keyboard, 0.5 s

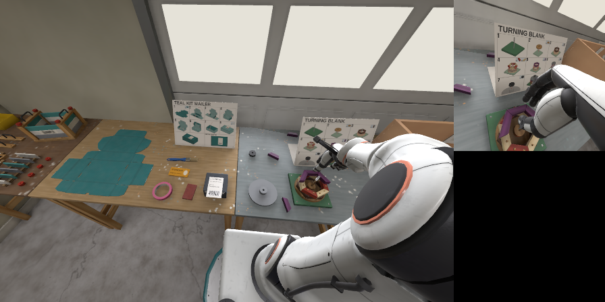R 440 600 427, -12 98 13, 74 0 67, 32, tips 22 39 176, 34 93 177, 9 93 178, -14 57 94, -30 55 84. Base. Camera 799, 0 76 65, 100 0 0

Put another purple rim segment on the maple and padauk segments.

> a5 s7 k1 e10 l1
